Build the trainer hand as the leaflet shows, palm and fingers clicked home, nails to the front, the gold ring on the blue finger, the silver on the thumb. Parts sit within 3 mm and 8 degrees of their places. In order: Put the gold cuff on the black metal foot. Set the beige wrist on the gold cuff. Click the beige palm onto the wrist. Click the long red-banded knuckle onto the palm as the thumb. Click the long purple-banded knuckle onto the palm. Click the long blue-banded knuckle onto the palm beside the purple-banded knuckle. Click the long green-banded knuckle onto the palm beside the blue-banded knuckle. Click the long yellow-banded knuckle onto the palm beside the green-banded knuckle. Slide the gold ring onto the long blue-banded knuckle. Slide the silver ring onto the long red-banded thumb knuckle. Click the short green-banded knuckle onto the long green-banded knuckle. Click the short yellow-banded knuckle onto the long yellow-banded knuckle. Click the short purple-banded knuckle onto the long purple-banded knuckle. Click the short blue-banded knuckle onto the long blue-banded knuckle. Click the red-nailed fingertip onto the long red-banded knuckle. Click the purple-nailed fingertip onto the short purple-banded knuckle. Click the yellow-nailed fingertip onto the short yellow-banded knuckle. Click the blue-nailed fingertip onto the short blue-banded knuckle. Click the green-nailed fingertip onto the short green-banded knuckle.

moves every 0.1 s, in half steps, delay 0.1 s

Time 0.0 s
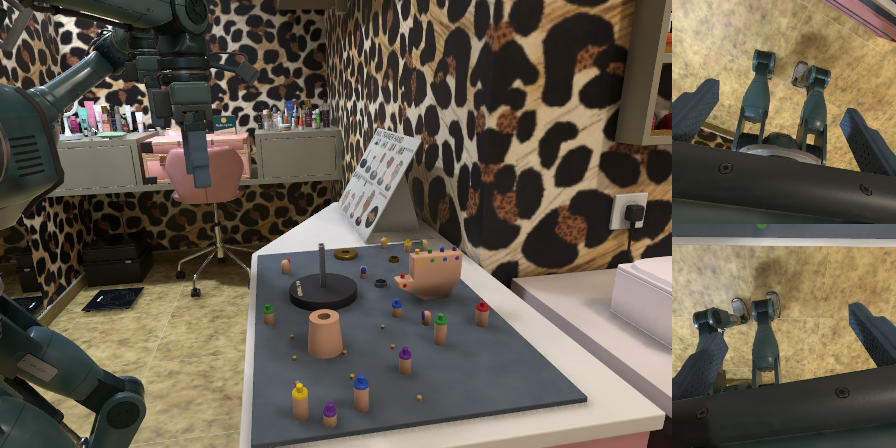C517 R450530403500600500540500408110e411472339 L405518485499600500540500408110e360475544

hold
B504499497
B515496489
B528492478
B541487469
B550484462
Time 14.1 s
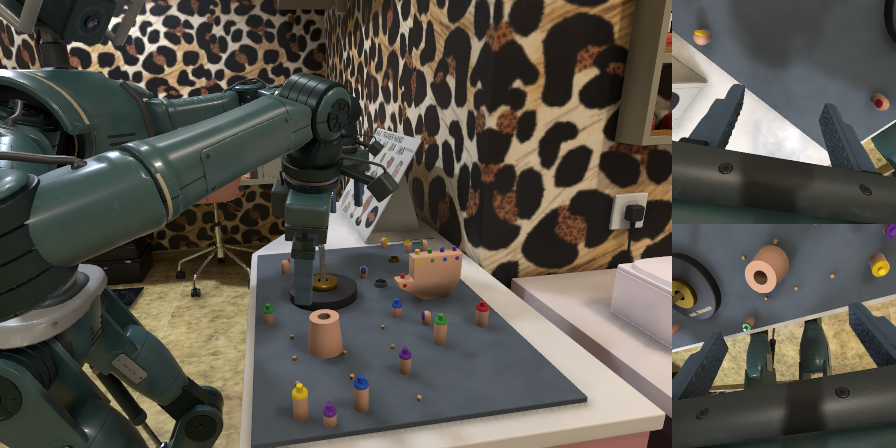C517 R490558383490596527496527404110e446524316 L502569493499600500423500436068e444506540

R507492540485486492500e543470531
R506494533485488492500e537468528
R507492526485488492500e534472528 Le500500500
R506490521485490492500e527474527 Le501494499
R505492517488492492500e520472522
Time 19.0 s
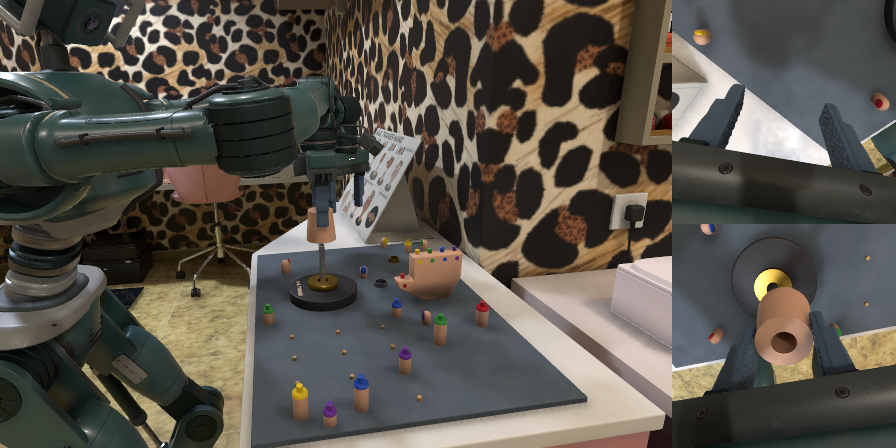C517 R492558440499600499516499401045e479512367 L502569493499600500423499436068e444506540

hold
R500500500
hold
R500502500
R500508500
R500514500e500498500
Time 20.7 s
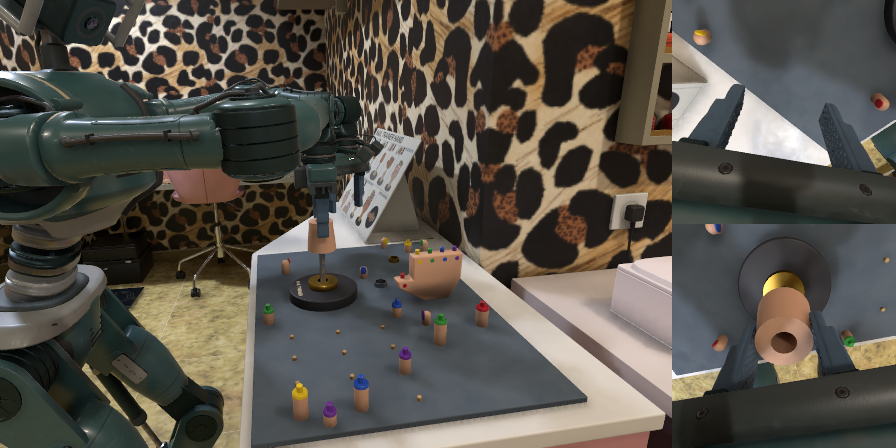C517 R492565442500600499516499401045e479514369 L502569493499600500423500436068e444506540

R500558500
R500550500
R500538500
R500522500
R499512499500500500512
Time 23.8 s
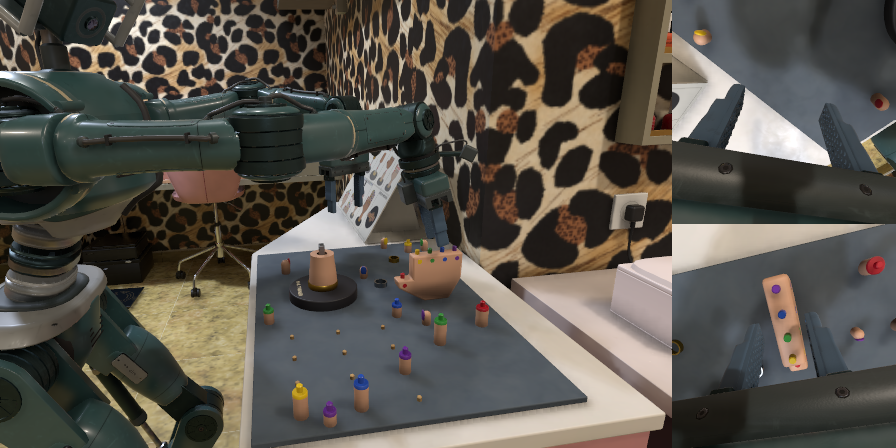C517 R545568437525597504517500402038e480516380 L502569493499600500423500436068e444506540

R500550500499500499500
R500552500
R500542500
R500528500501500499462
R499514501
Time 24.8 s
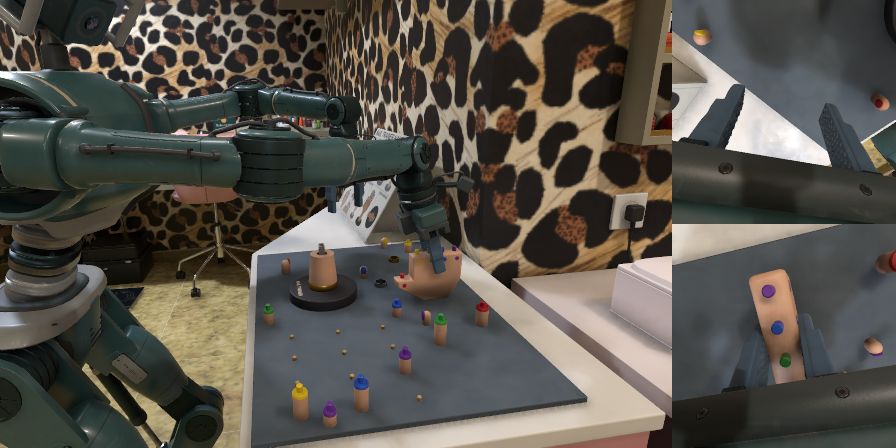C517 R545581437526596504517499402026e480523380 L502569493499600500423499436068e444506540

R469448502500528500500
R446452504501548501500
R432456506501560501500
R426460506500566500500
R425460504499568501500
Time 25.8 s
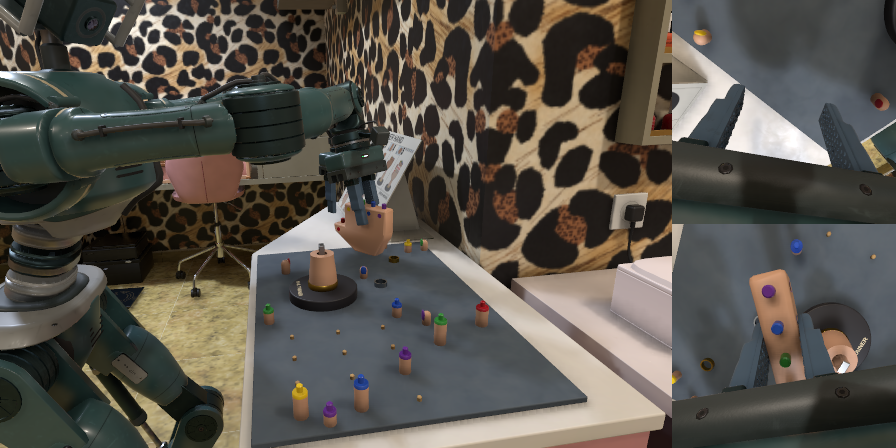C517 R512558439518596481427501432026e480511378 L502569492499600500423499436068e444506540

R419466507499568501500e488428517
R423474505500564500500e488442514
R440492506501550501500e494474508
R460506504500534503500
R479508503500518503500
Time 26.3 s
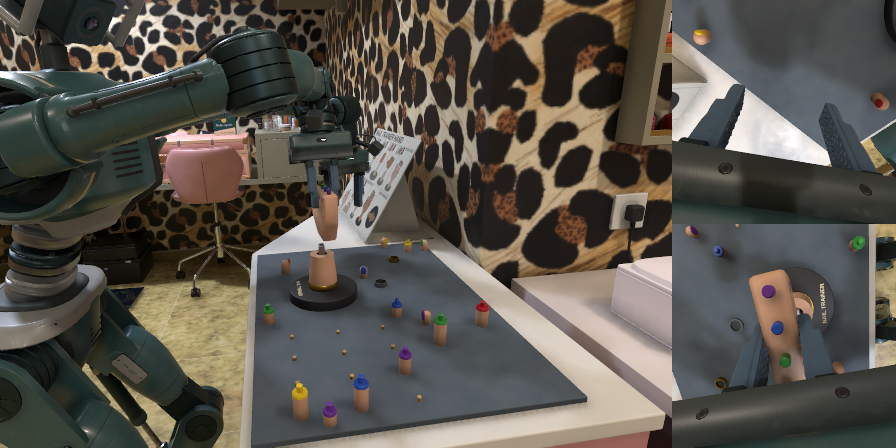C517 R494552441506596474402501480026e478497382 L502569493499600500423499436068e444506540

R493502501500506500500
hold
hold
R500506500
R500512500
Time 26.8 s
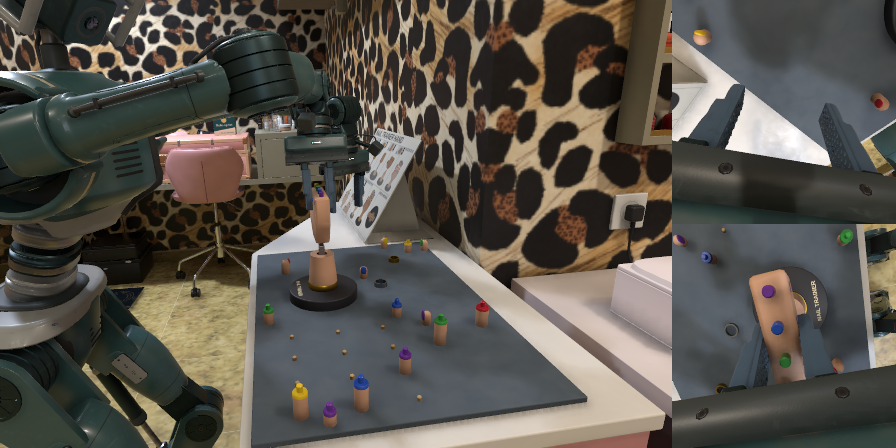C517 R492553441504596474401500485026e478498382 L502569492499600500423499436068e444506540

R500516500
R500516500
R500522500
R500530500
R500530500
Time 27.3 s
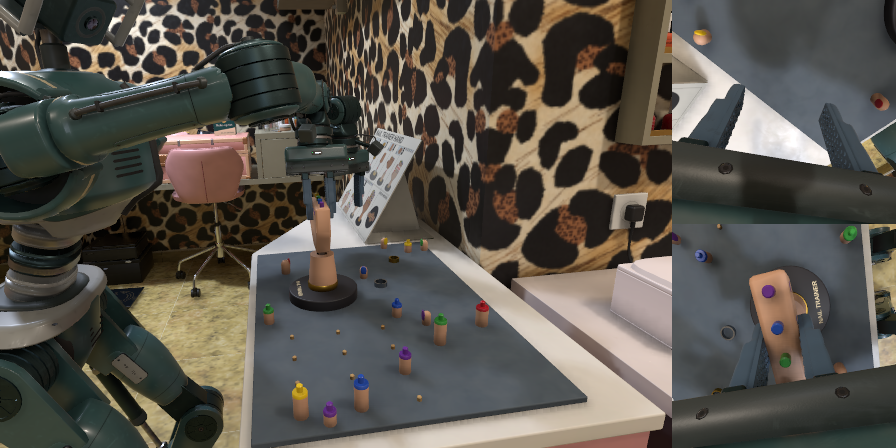C517 R492558441505596474401500485026e478500382 L502569493499600500423500436068e444506540

R500524500
R499524501500500500500
hold
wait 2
R500512500
R500504500500500500510
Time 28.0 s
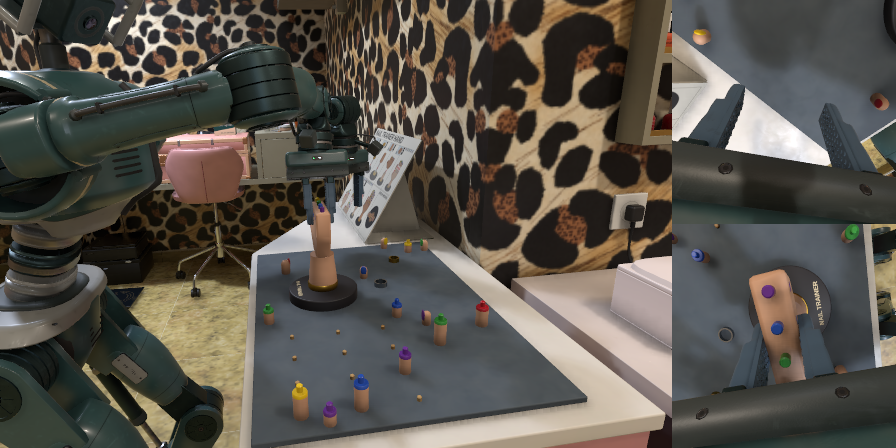C517 R492560441504596473401500485026e478501383 L502569492499600500423500436068e444506540

R500502500500500500508
R500498500
hold
R500494500
R501476501
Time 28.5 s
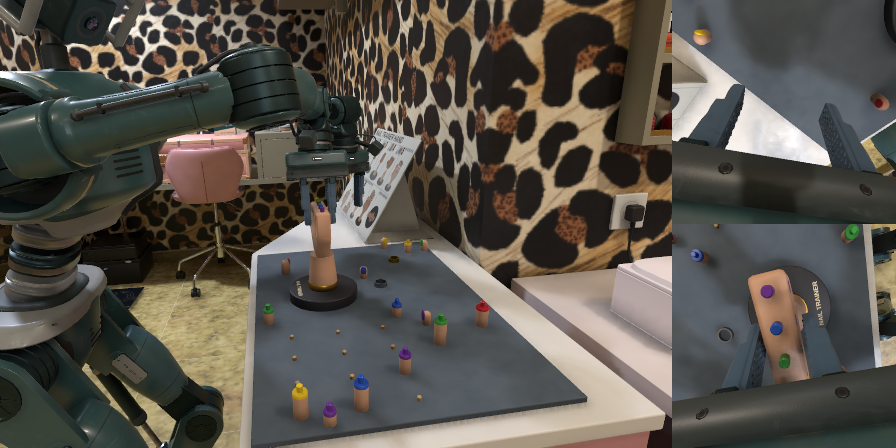C517 R492560441504596473401500485034e478501383 L502569493499600500423500436068e444506540

R501452501
R501432499e486444502
R504422496500496500500e482436501
R523438490500486500500e485454492
R546464479500476500500e488468487
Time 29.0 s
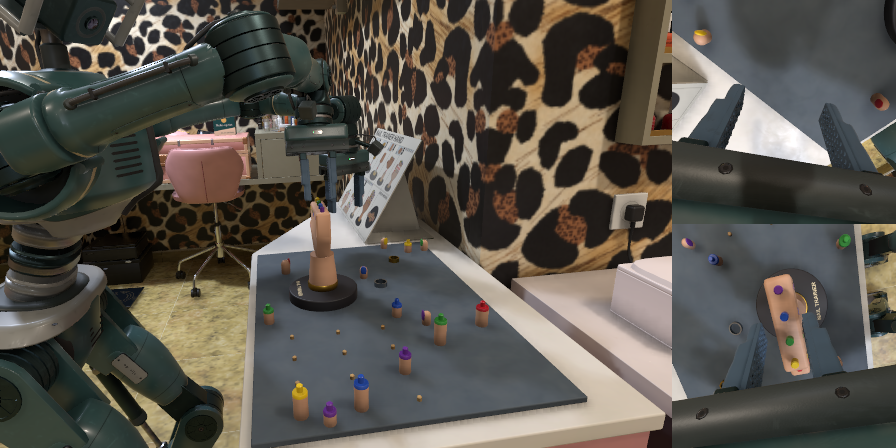C517 R493546441505596474401500483034e476491382 L502569493499600500423500436068e444506540

R574488465500462500500e495486477
R591504457500450500500e503508468
R595530456500446500500e510526466
R594552457500446500500
R595566458500448500500
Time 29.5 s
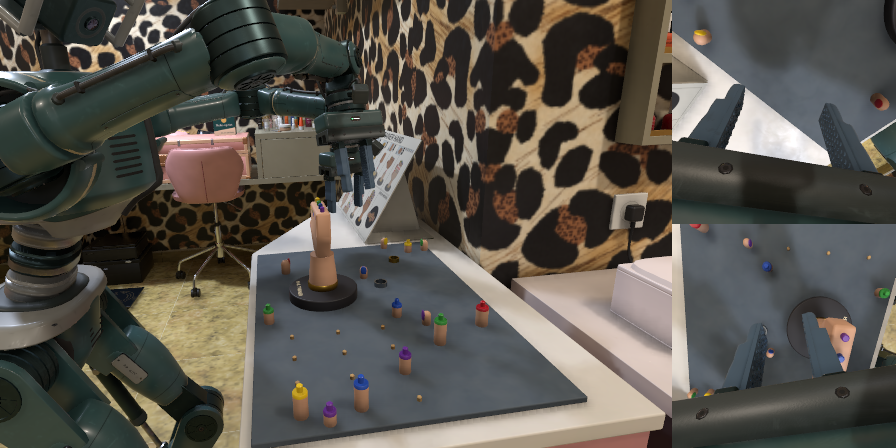C517 R512544432514596477414500449034e475490376 L502569492499600500423500436068e444506540

R595570458500448500500
R594572460501446499500
R592572458501446499500
R592570458500446500500
R592570458500448500500
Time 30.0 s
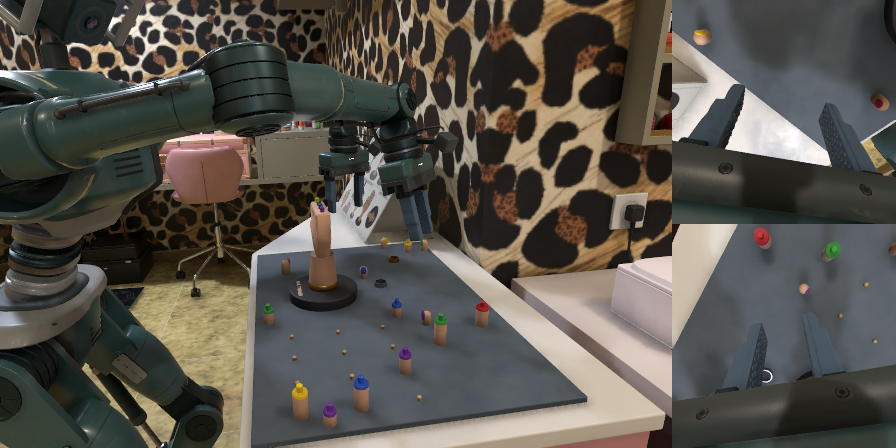C517 R537562420522597487449500414034e478503370 L502569492499600500423500436068e444506540

R586568464501452499500
R575562469500456497500
R547552481500470497500
R523540492501486499500
R508522500
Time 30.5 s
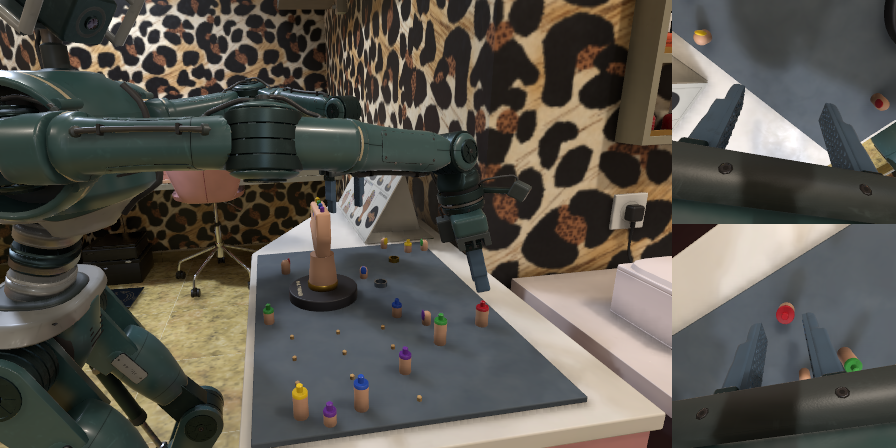C517 R558579410525597497487500401034e480517375 L502569493499600500423500436068e444506540

hold
hold
R500500500
R500504500 L504502499500500500468
R500526500 L519516494496500496500
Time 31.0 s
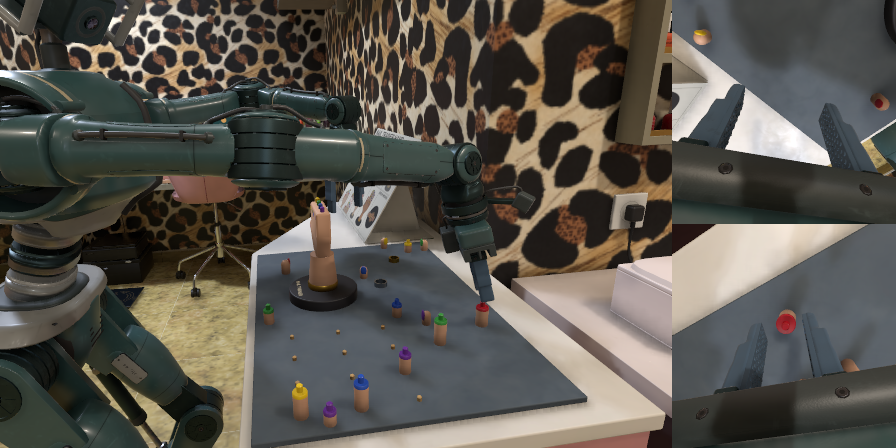C517 R559582410526597498489501401034e480519376 L502569493499600500423500436068e444506540

R500550500497500500500 L539532489490500493500
R500554500 L563552483488502490500
R501542501500500500466 L582566476484502485500
R500524500 L586568475482500484500
L583564478482500484500
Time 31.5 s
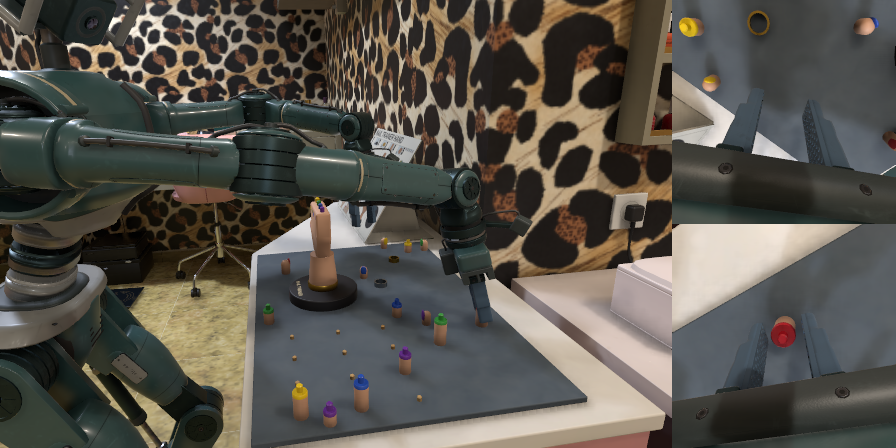C517 R559592410526597497489499401027e480524379 L515579489506599491422499437036e449514534

L563550483486500488500e519534461
L540532487492500491500
L521514494
R500496500 L507504499497500497500
R497480503
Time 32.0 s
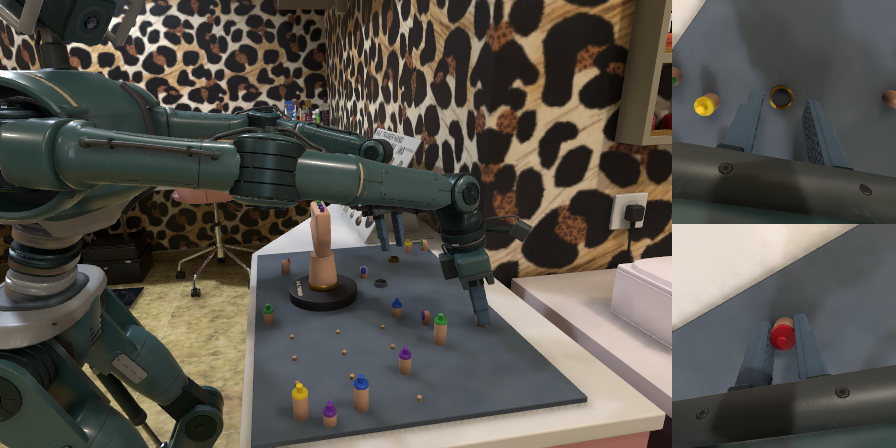C517 R559593410526597497489500401019e479525379 L529591484515597481422499437036e453523525

R491458505500504500500
R471446519500516500500
R449444533500528500500
R430440545500536500500
R420436552500544500500 L500500500
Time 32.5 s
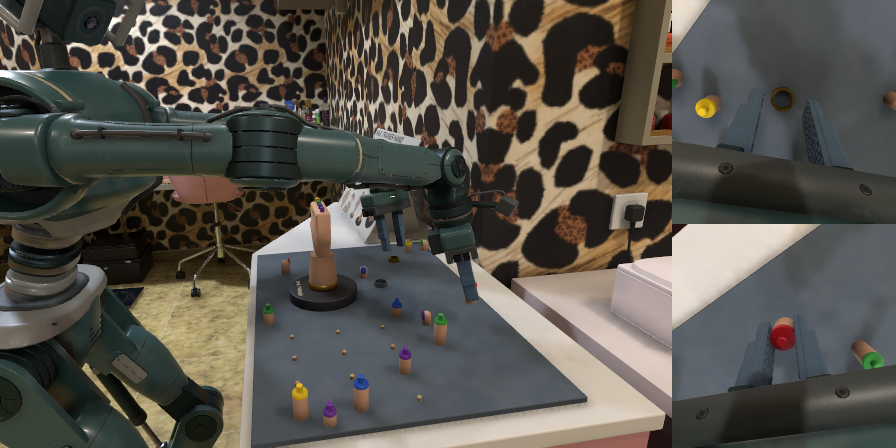C517 R553583414526596494478500402019e480517374 L529591484515597480422499437036e453523526

R416436556500546503500
R414436557500546503500e496448522
R414436557500546500500
R413436556500548500500
R411436557500548503500
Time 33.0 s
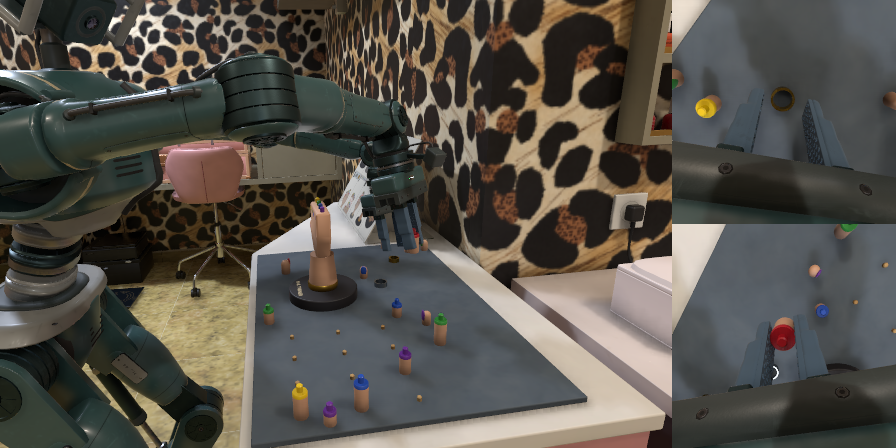C517 R531565429522596484440500420019e479503376 L529591485515597480422499437036e453523526

R413434559500548503500
R413434559500546500500
R413436559500546500500
R410448559501548501500
R411462560501548501500
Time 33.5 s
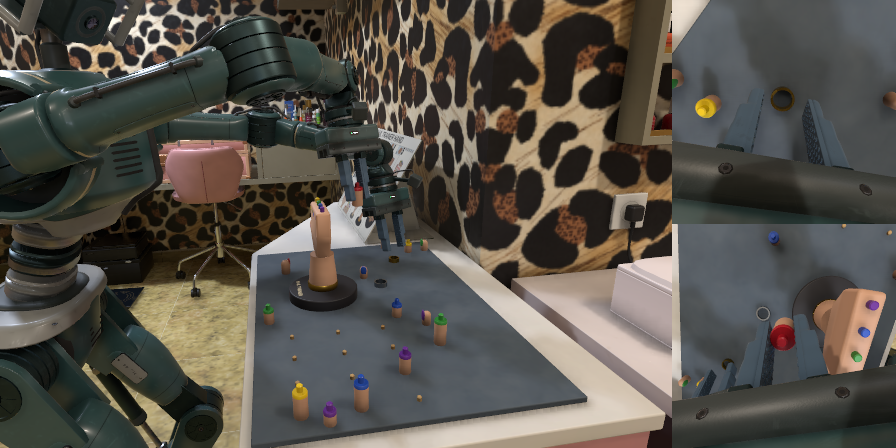C517 R507547445513596477412501453019e476493387 L529591484515597480422499437036e453523526

R424484551500540500500
R445506537499530501500
R469524520501518501500
R488532508
R499522501500502500500
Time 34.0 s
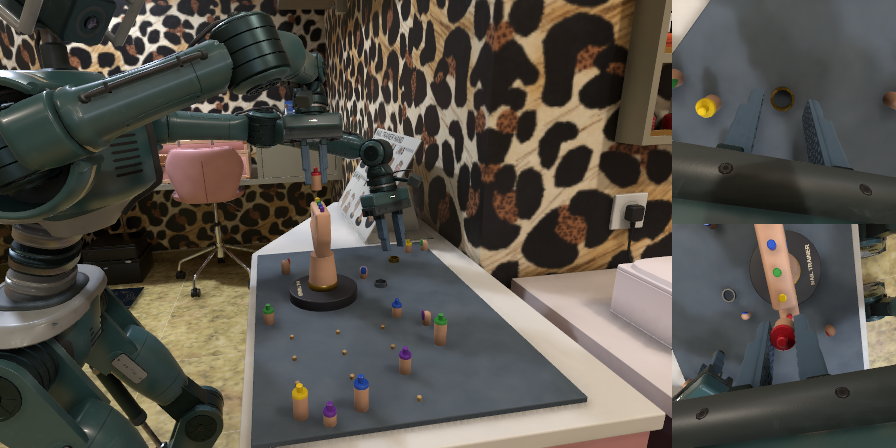C517 R489545457505596474401500484019e473491398 L529591485515597480422499437036e453523526

hold
hold
hold
R500518497
R500536497e503510500
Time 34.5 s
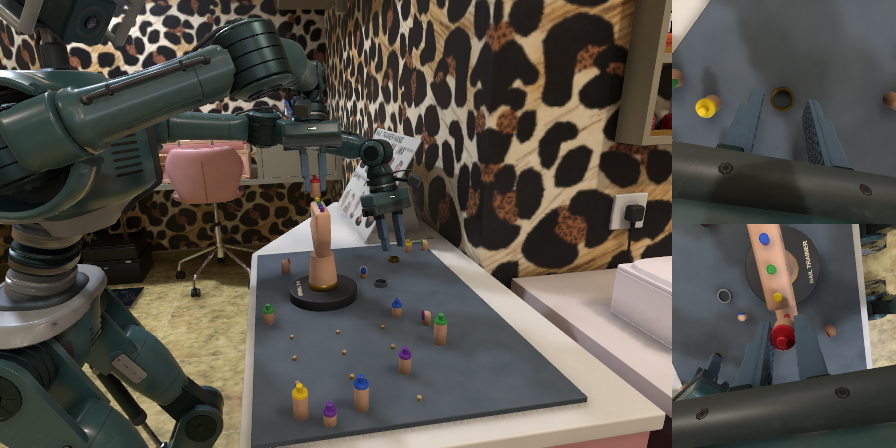C517 R489548457504596474401500485019e474492398 L529591484515597480422499437036e453523526

R501542499
R500538500
R500530500
R500520500
R500514500
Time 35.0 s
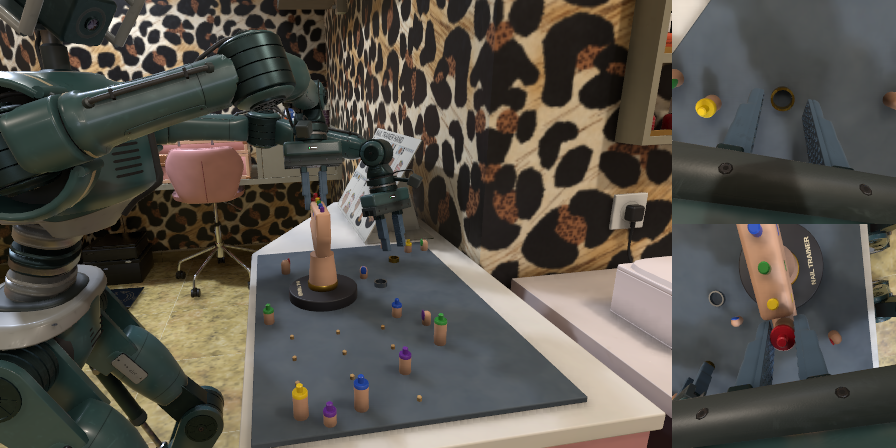C517 R490557457504596474401500485019e475496398 L529591485515597480423499437036e453523526

R500514500
R500516500
R500518500
R500520500
hold
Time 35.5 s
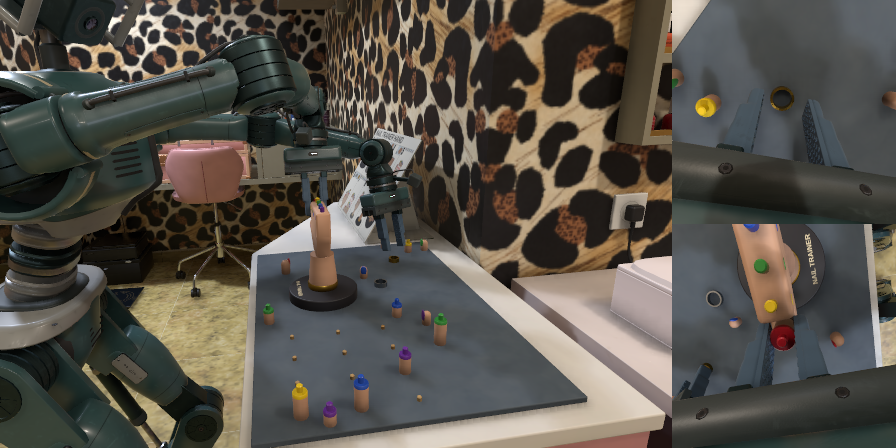C517 R490560457505596474401501485019e475497398 L529591484515597480422499437036e453523526

hold
R500510500
R500502500500500500510
R500500500500500500509
hold
hold
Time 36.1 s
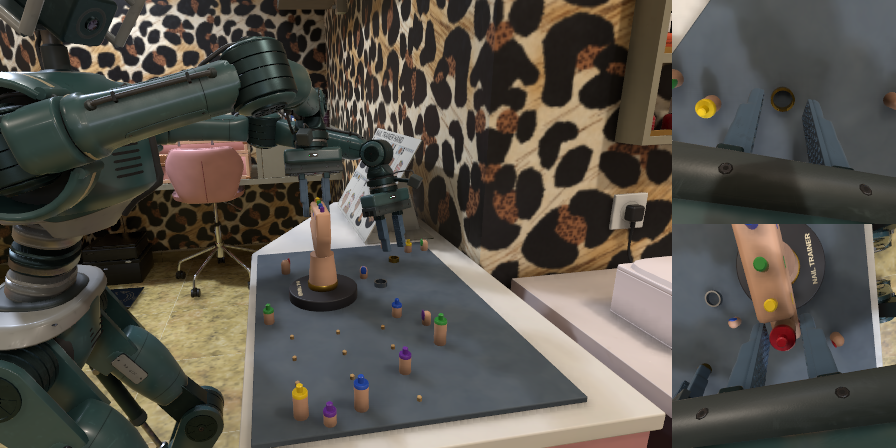C517 R490560457504596474401500485028e475497399 L529591485515597480422499437036e453523526

R500494500
R500474500
R501448499
R503430494501500501500
R508428485
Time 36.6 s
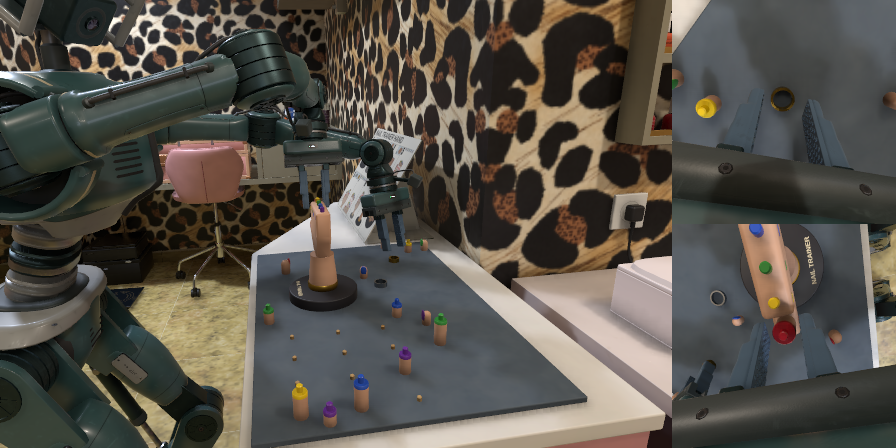C517 R490554457505596474401501485028e474495398 L529591484515597480422499437036e453523526

R519444455504500502500
R534466425507500502500
R544484400510500502500
R548498387510500502500
R548514390510500502500
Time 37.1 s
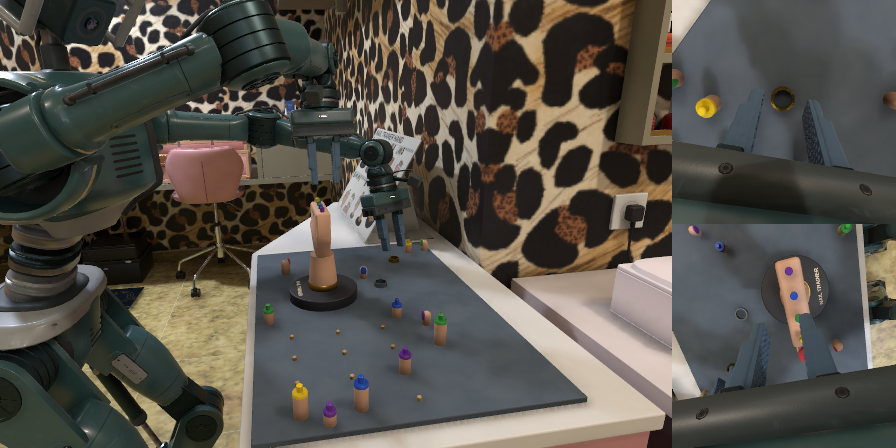C517 R496541442503598479401500485028e475489381 L529591484515597480422499437036e453523526

R544530400510500502500e491520402
R542552404508500503500
R541572403508500503500
R541580403508500500500
R542580404508500500500
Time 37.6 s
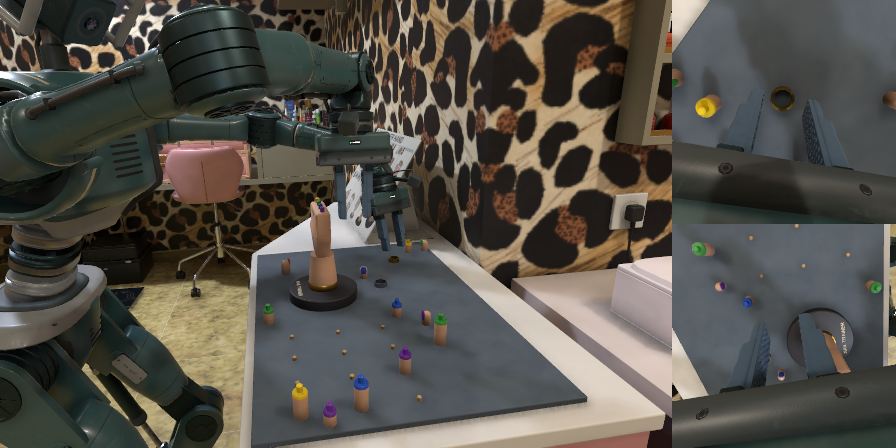C517 R508552414501599489401499484028e473497354 L529591485515597480423499437036e453523526

R542578404510500502500
R542578404510500502500
R540576408508500500500e476536454
R534570419507500502500e481528468
R523558446
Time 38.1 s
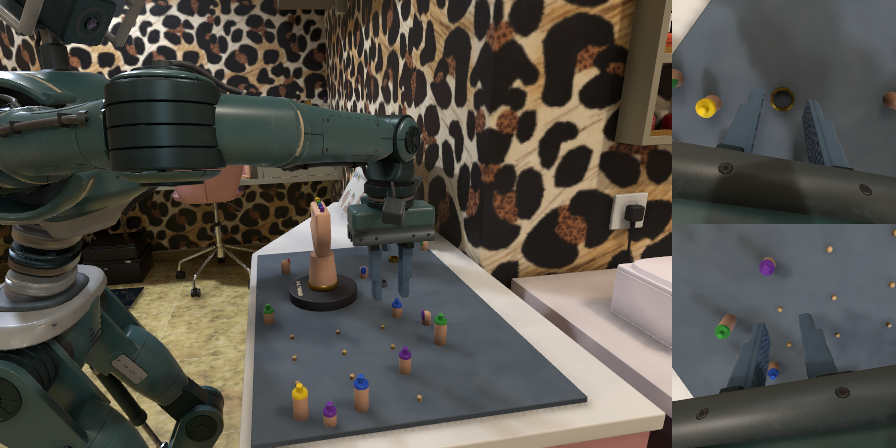C517 R519574387500600498401500484028e467510337 L529591484515597480423499437036e453523526

R511544474501500499500
R506522492
R500508497
hold
hold
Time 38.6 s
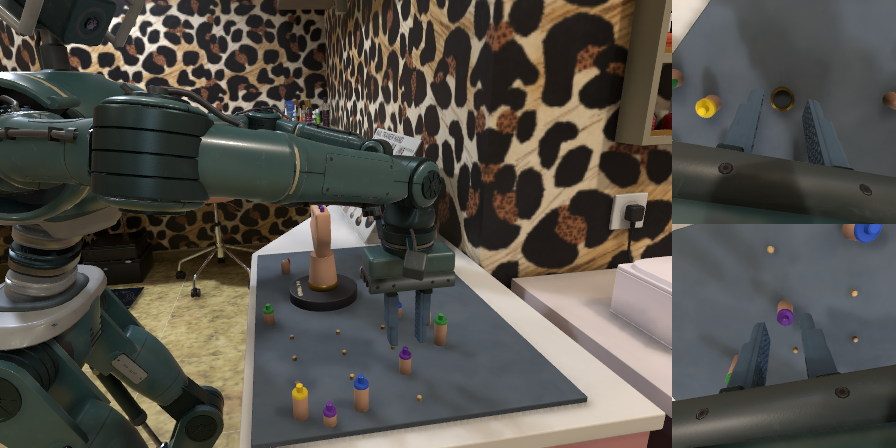C517 R523584379500600500401500484028e465514334 L529591484515597480422499437036e453523526

R500522500
R500544500
R499548501501500501500
R500538503501500501472
R500520503
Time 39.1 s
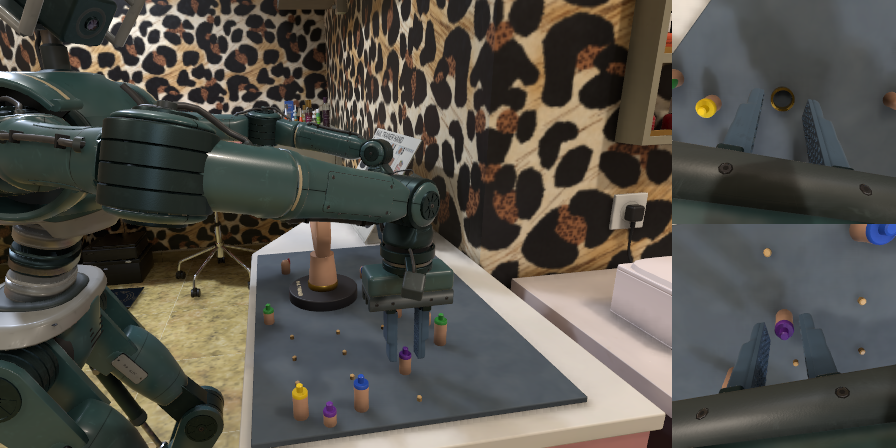C517 R522591379500600500401500484028e466517335 L529591484515597480423499437036e453523526

R500506500
hold
hold
hold
R500496500
R499478501
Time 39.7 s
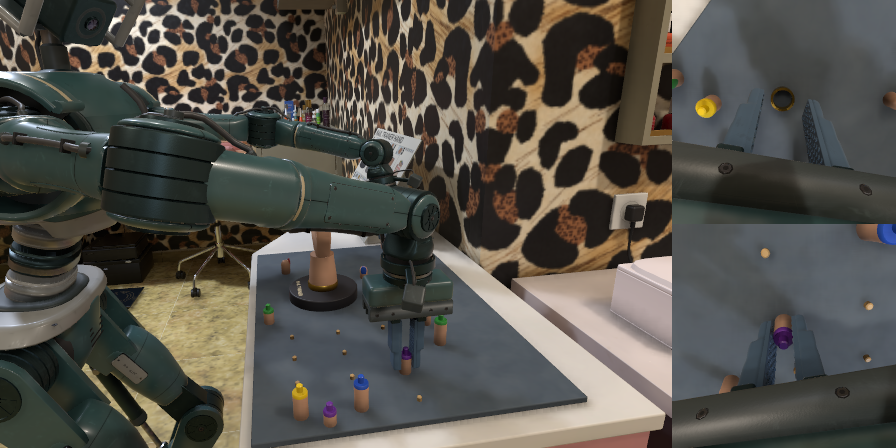C517 R522593380500600500401500484016e466518336 L529591485515597480422499437036e453523526

R495458507
R483442529
R471434554
R463430572
R457426580500500500500e512464522
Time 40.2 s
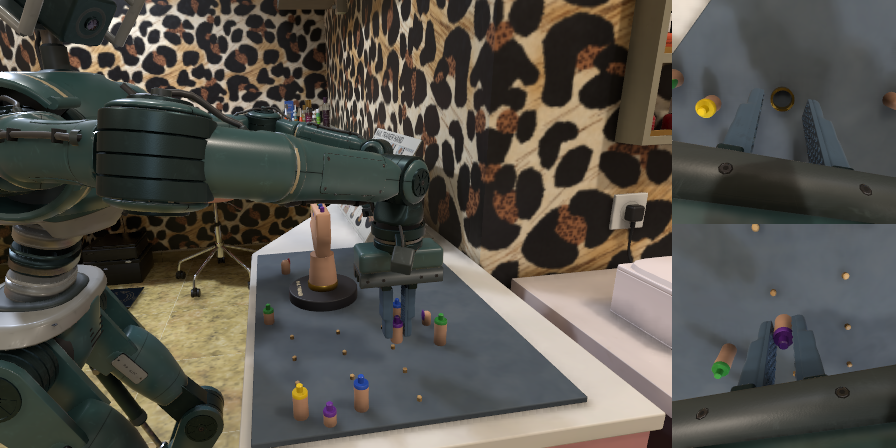C517 R519582386500600500401500484016e466513335 L529591484515597480422499437036e453523526

R456426582e514456530
R454426583e516460535
R454426583e518464543
R454424583
R456424582
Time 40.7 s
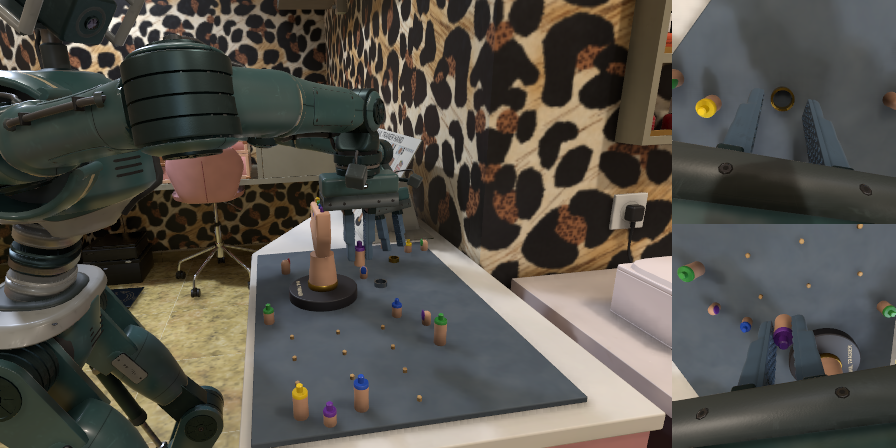C517 R507561408500600500401500484016e470503344 L529591484515597480422499437036e453523526

R456426582
R459434576
R465448565
R474474546
R483494529
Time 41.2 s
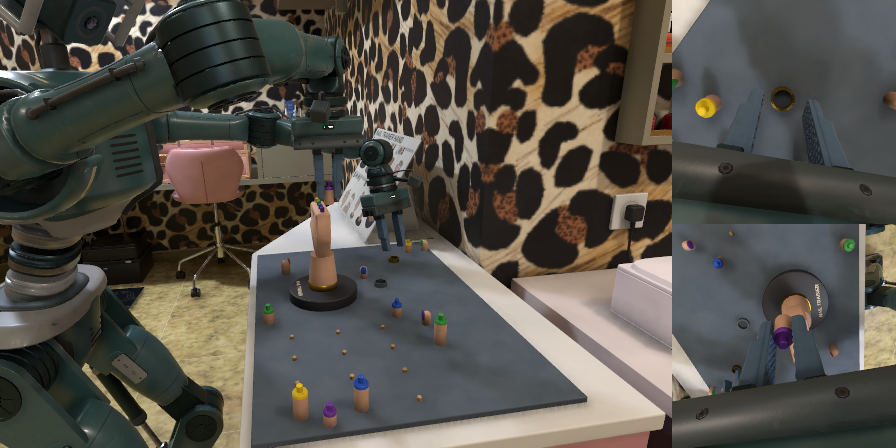C517 R496543429500600500401500484016e473493358 L529591485515597480422499437036e453523526

R492504515
hold
hold
hold
R500512500
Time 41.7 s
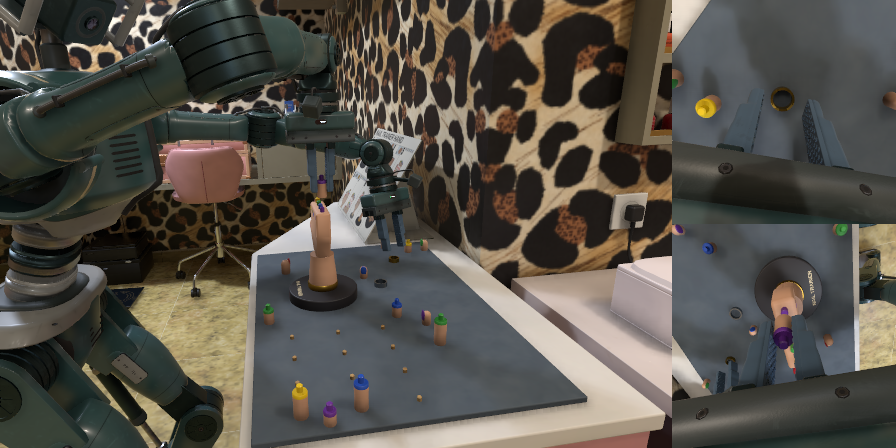C517 R493542433500600500401500484016e474493361 L529591484515597480422499437036e453523526

R500524500
R500526500
R500520500
R500516500
R500514500e500500500
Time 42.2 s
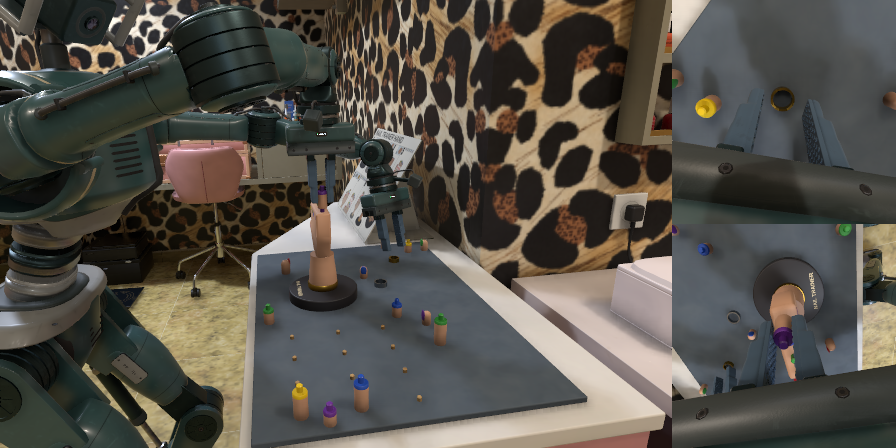C517 R493548433500600500401500484016e475495361 L529591484515597480422499437036e453523526

R500516500e500500500
R500516500
R500518500
hold
hold
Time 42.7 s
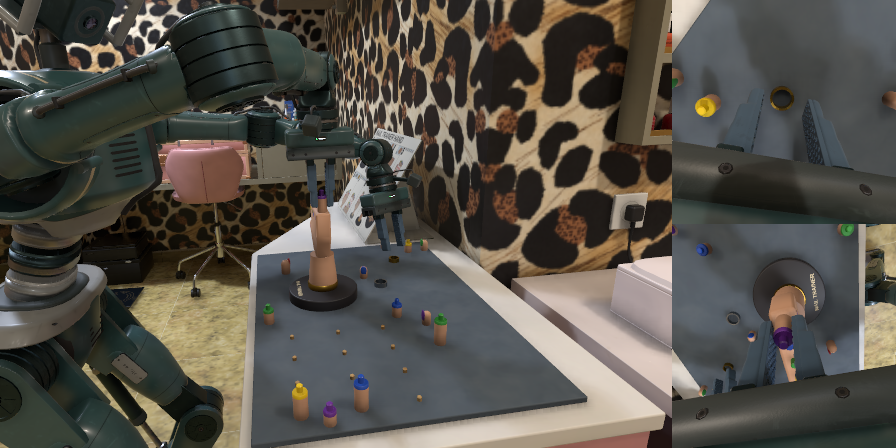C517 R493549433501600500401501484016e475495361 L529591484515597480422499437036e453523526

R500508500
R501500499499500501510
R501500499499500501509
R500498500
hold
R500496500
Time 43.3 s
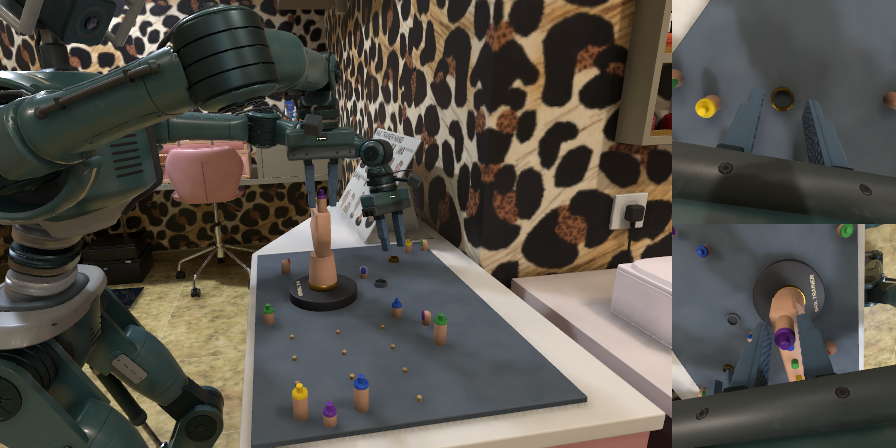C517 R493549433500600500401500484025e475495361 L529591484515597480422499437036e453523526

R500476500
R500458497
R503454486
R507466469
R511498441
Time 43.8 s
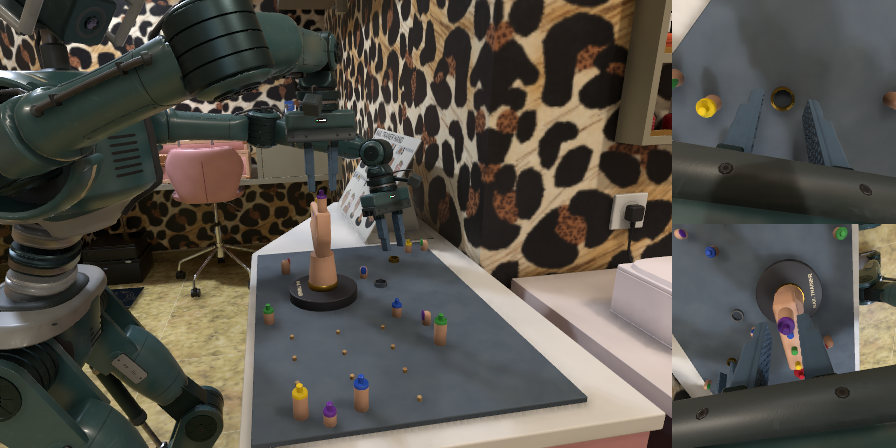C517 R494541431500600500401500484025e473492360 L529591485515597480422499437036e453523526

R515530418500500500506
R518554404
R520564400e469534420
R518566399
R518564399
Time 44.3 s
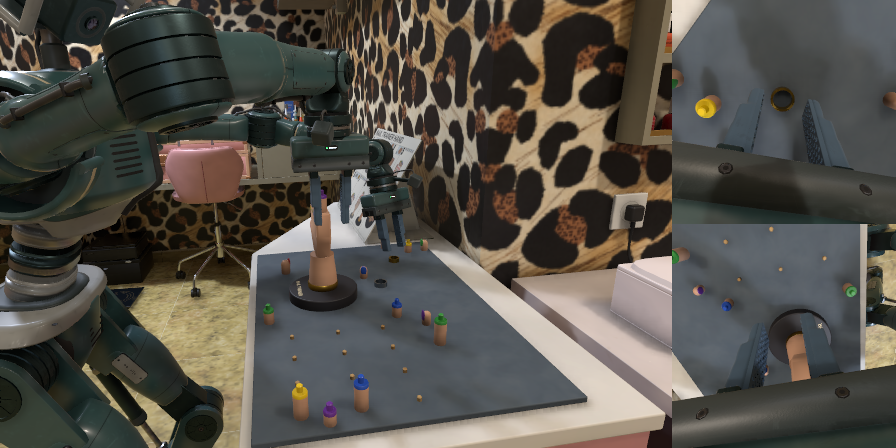C517 R498552407500600500401500484031e468498342 L529591484515597480422499437036e453523526

R517566397
R518566399
R518566399
R518564399
R518560404e459520462
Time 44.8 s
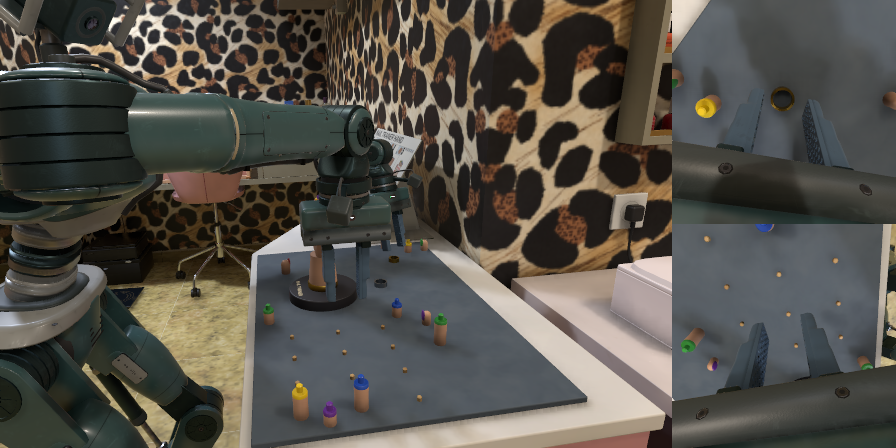C517 R503570379500600500401500484031e456509324 L529591484515597480422499437036e453523526

R516554414
R512540437
R507528461
R504512480
hold
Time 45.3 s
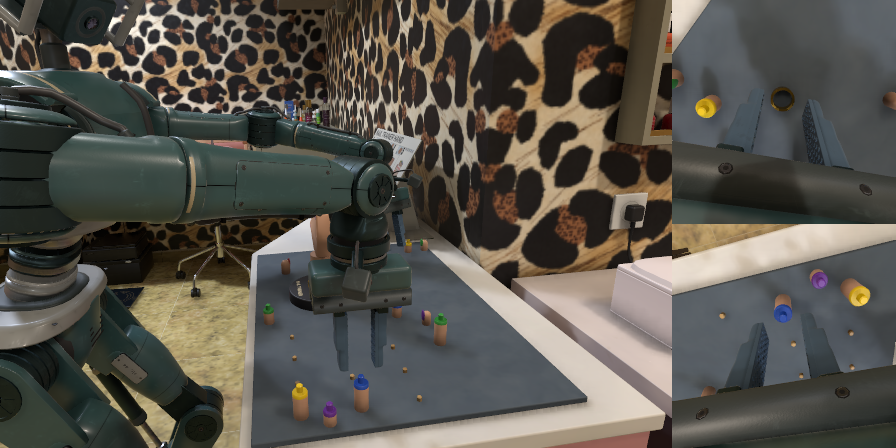C517 R506582362500600500401500484031e448513317 L529591484515597480422499437036e453523526

hold
hold
R501526501
R501550501
R500554500
R499540501501500499469
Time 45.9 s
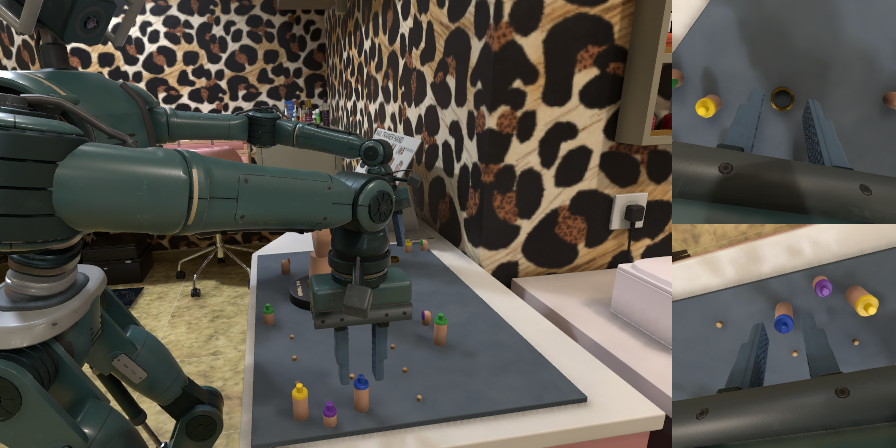C517 R506587361500600500401500485031e449515317 L529591484515597480422499437036e453523526

R499522501
R500508500500502500500
hold
hold
hold
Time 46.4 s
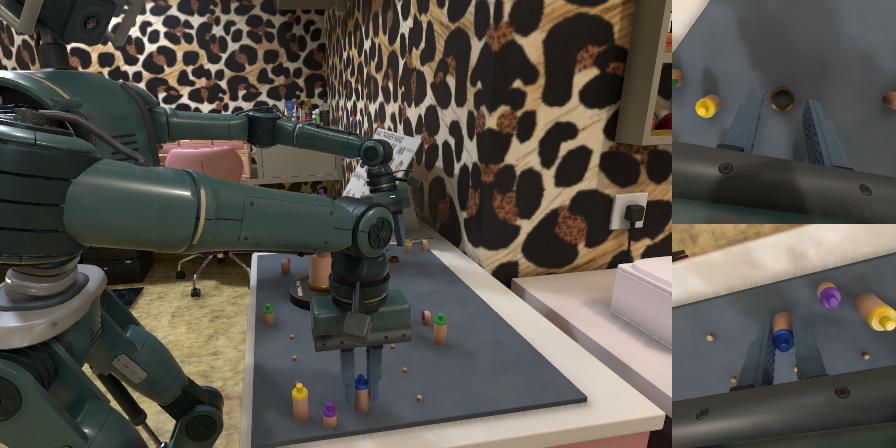C517 R506592362500600500401500485017e449517318 L529591484515597480422499437036e453523526

R500496500
R500478500
R500454503
R498438513
R496428528e504474504
R491428555e516468515
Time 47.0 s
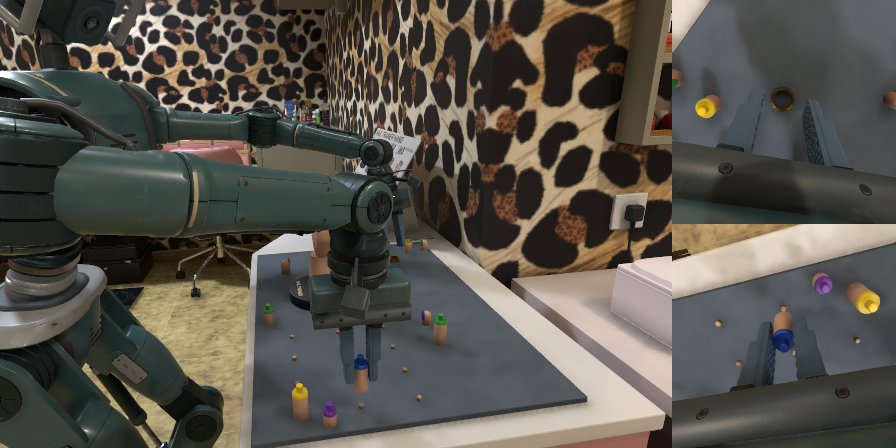C517 R506584363500600500401500485017e448515317 L529591484515597480422499437036e453523526

R487428580
R484426594
R482426596
R482426596
R483426597
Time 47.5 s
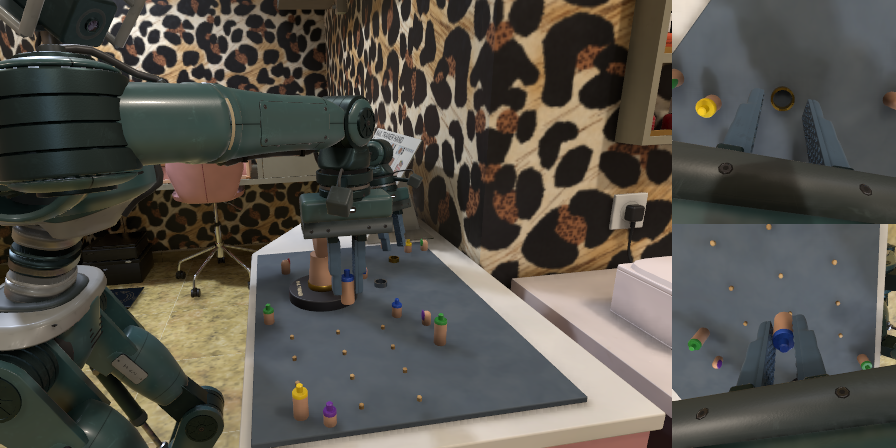C517 R502564384500600500401500485017e456506325 L529591485515597480423499437036e453523526

R483426597
R482426596
R482426596e533452571
R482428596e528450578
R484434594e524456579
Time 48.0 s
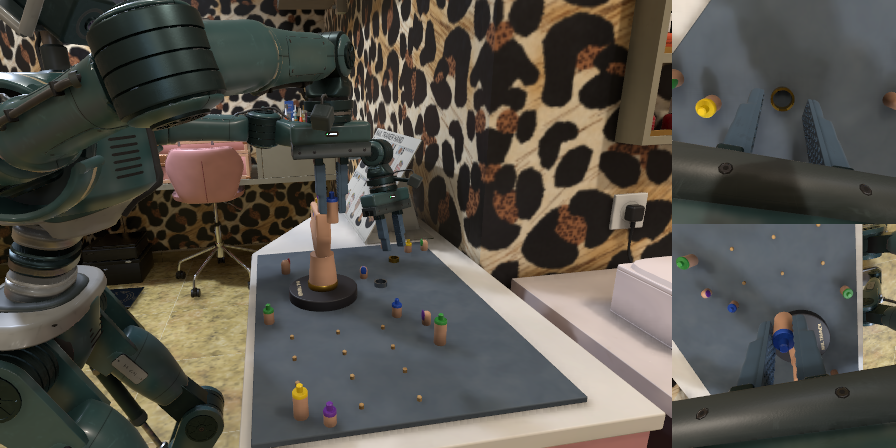C517 R498543410500600500401500485017e467495342 L529591484515597480423499437036e453523526

R484444591e519464580
R484468589e517474577
R485494584e515488573
R491522560e512502549
R494542532
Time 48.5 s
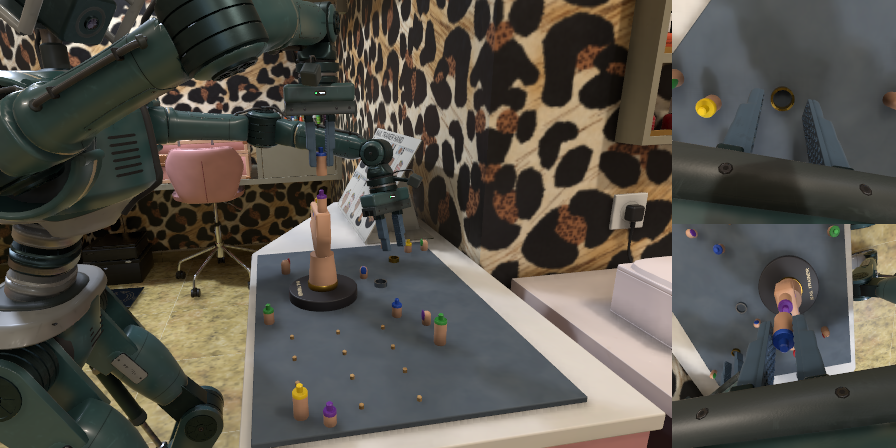C517 R493531435500600500401500485017e472487364 L529591485515597480422499437036e453523526

R497546511
R500538503
R500522500
hold
hold
